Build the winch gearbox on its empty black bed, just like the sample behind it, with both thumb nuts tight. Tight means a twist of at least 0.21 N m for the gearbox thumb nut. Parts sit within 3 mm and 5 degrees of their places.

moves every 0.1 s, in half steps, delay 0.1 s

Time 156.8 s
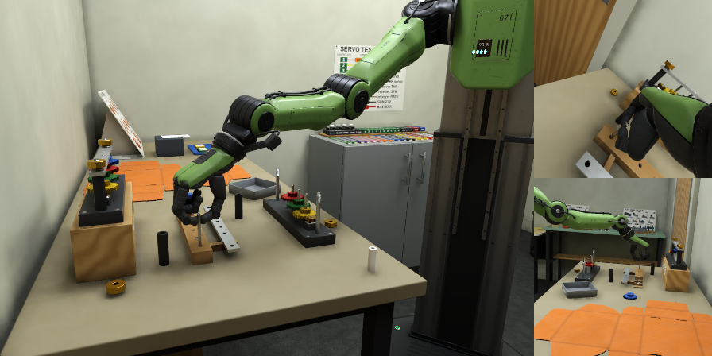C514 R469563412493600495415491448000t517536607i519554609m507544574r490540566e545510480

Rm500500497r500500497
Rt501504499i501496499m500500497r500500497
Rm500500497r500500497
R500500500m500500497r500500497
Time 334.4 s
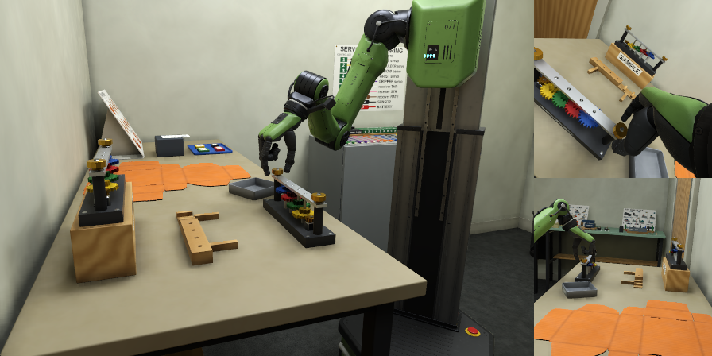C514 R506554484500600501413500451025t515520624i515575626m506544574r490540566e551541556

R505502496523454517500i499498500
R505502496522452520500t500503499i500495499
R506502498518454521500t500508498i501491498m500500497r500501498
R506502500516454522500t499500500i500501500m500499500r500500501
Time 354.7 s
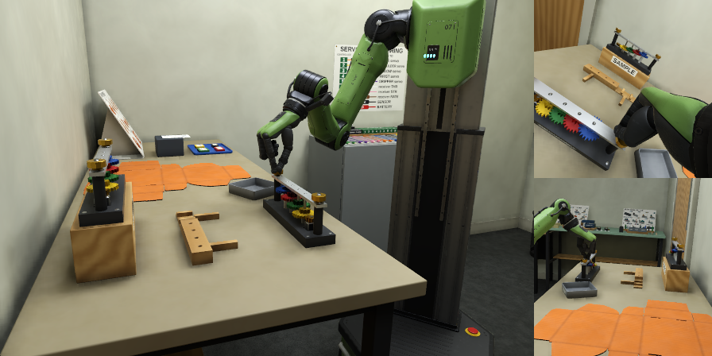C514 R505552480502600491408498460000t522543621i516553626m507544567r489542560e551541555

Rt494478503i498520501m500500506r500499505
Rt494477503i498522501m500500505r500499505
Rt493477502
Rt493482501i500505498m500500501
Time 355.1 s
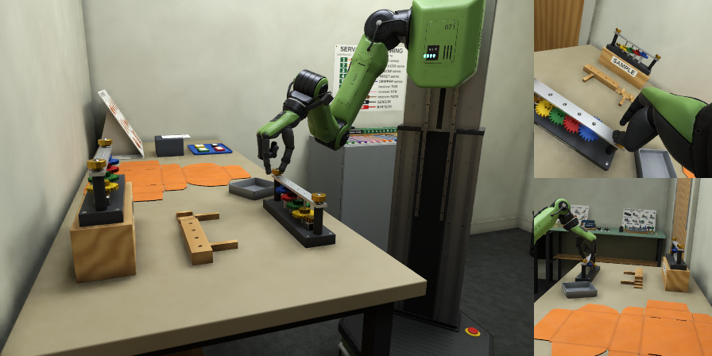C514 R505552480502600491408498460011t520530623i514570628m506544573r490540565e551541555

Rt496492501
Rt500501500i500499499
Rt501505500
Rt501505500
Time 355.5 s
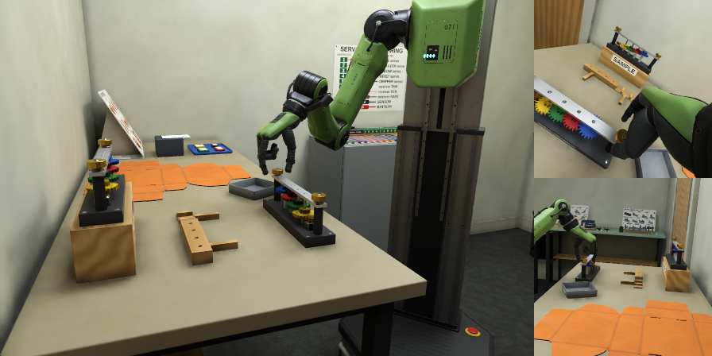C514 R505553481502600491408499460030t514515624i515575626m506544574r490540566e551541555

hold
hold
R504504505515482505500t501503500i500498500
R508506510525466510500t500504499i500493499
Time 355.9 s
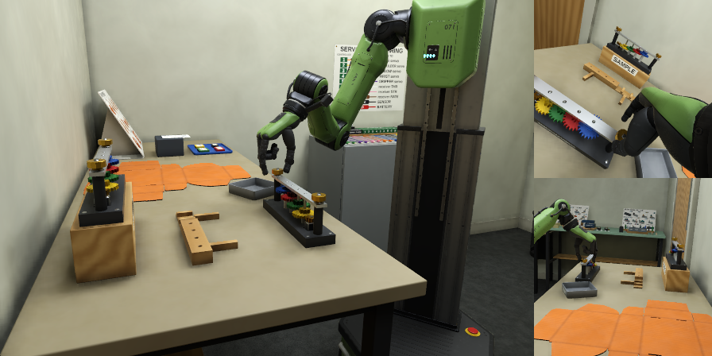C514 R505553481502600491408499460025t515519624i514575626m506544574r490540566e551541555

R508506510526458514500t501510499i501487498m500500497r500501498
R506504506525456517500t500500501i499500500m500500501r500500501
R505502502524452519500t500498501m500500501r500500501
R506500498521452522500t499496501i499506501
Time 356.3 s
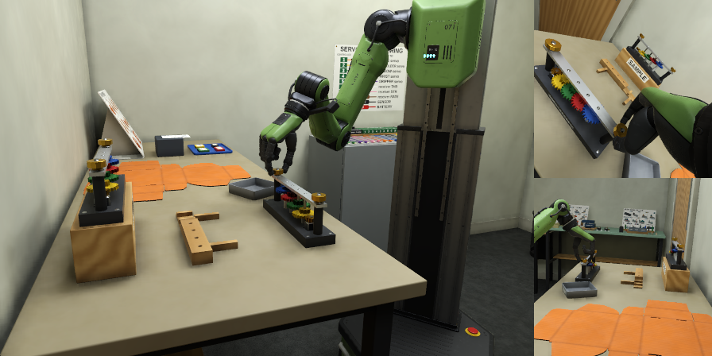C514 R506554483492599509423500436015t516525624i515566625m506544572r490540565e552542555

R508500497519452523500
R508502499516456522500
R504500499510472516500
R502500499
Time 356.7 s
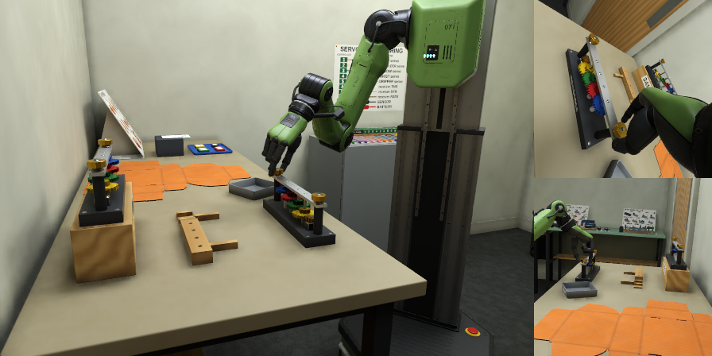C514 R507554483472595517450500414021t515522625i514572626m507544574r490540566e554543556

hold
hold
hold
hold
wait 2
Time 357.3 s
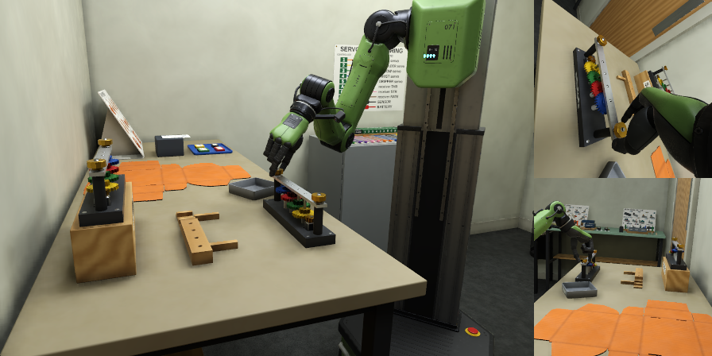C514 R507554483469594516453500411021t515522625i514572626m507544574r490540566e555543557

Rt500507499i500492500
hold
Rt500506500i500491500
Rt500501500
Rt501512497i502483495m500500499r500500499
Rt503526491i505470488m500500497r500500497
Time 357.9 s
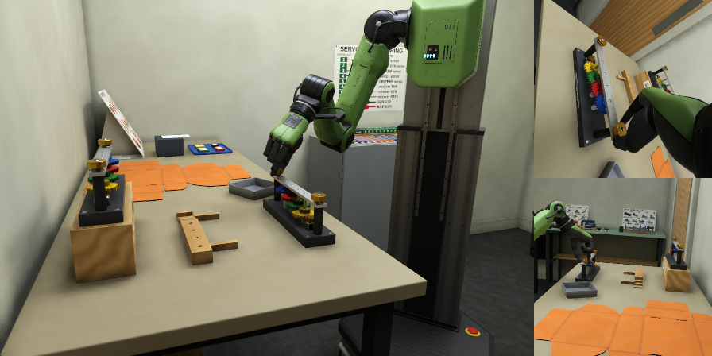C514 R507554483469594516453500411013t515526625i515565627m507544574r490540566e555543557

Rt504536484i508461479
Rm500500497r500500497
Rt505537484i504462480m500500497r500500497
Rm500500497
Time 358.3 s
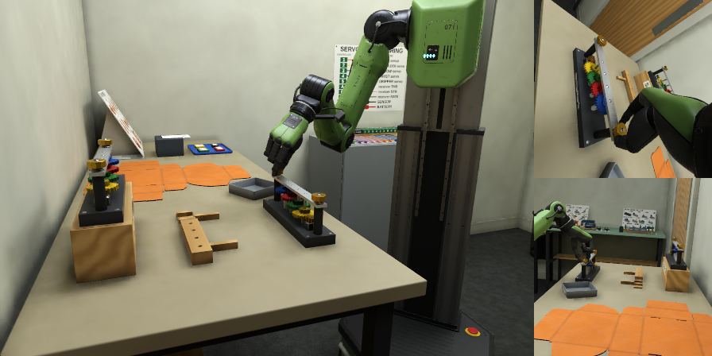C514 R507554483469594516454500411010t513528624i516562626m507544570r490540563e555543557

Rt507537483m500500497r500500497
hold
R499500503499506496500m500500497r500501497
R496498501494518489500
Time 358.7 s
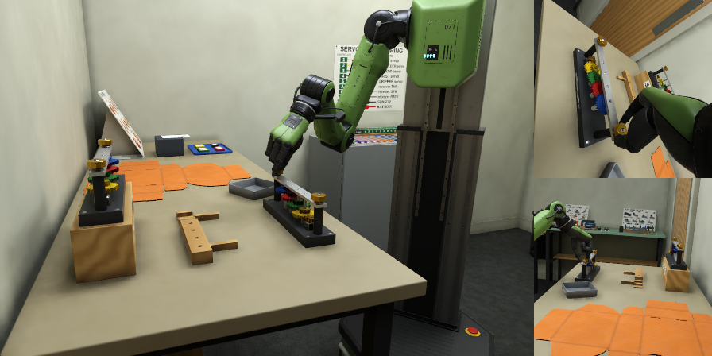C514 R507554483469594516453500412010t513528624i516563626m507544567r490540559e555543557

R496498501491528486500t508536484m500500497r500501498
R494498502490530484500
R495498504488532485500t511537483m500501498r500501499
R495498504488532485500
